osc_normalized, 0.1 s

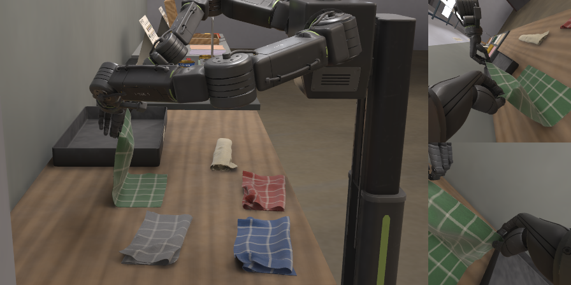R 571 -87 204, 14 0 -99, 98 10 14, 0, tips 14 36 103, 18 47 105, 3 39 104, -10 38 102, -23 40 92. L 581 118 184, 17 -21 -96, 7 98 -20, 0, tips 13 -39 101, 17 -47 105, 3 -47 104, -11 -43 102, -24 -45 92. Base. Camera 380 1544 570, -3 -96 -27, -100 3 1

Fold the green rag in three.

[-0.054, -0.004, -0.035, 0.000, 0.000, 0.000, 1.00, 0.000, 0.000, 0.000, 0.000, 0.000, 0.000, 0.000, 0.000, 0.000, 0.000, 0.000, 0.000, 0.000, 0.000, 0.000, -0.052, 0.000, -0.036, 0.000, 0.000, 0.000, 1.00, 0.000, 0.000, 0.000, 0.000, 0.000, 0.000, 0.000, 0.000, 0.000, 0.000, 0.000, 0.000, 0.000, 0.000, 0.000, 0.000, 0.000, 0.000]
